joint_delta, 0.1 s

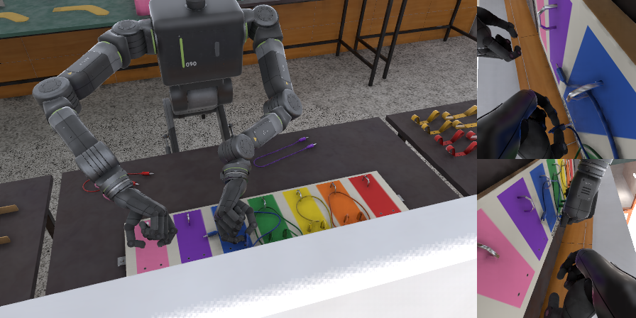R joints 89 43 -82 67 99 -35 -78, 738 -249 86, 69 -14 -71, 20 98 0, 13, tips 17 27 106, 17 67 107, 6 43 74, -10 41 66, -22 39 60. L joints 67 -1 -53 61 3 -46 -28, 747 -34 55, 79 37 -50, -42 91 1, 1, tips 19 -34 107, 20 -55 109, 6 -45 63, -10 -43 56, -22 -42 51. Torso joints 191. Base. Camera 1253 -184 748, -74 19 -65, 26 96 -1

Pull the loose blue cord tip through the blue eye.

R500500500500500500500499t500501500i500500500m500500500r500500500l500501500 L490501500505475511515499t501494497i500506496m500500500r500500500l501500500 B500500500
